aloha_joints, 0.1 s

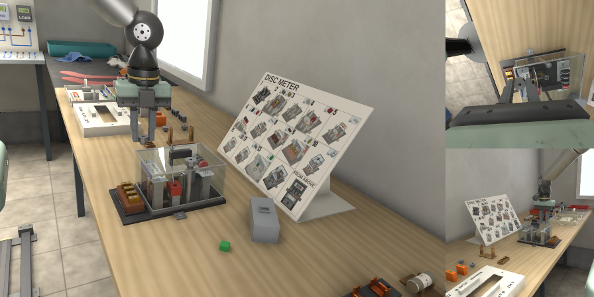R joints 24 12 1 116 -1 52 -106, 429 -165 149, 0 0 -100, 99 -11 0, 25. Torso joints 469. Base. Camera 229 -834 414, 49 79 -38, 87 -49 10
[0.423, 0.209, 0.025, 2.024, -0.009, 0.912, -1.854, 0.22, 0.469, 0.000, 0.000, 0.000]

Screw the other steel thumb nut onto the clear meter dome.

[0.440, 0.243, 0.073, 1.967, -0.025, 0.935, -2.103, 0.14, 0.469, 0.000, 0.000, 0.000]
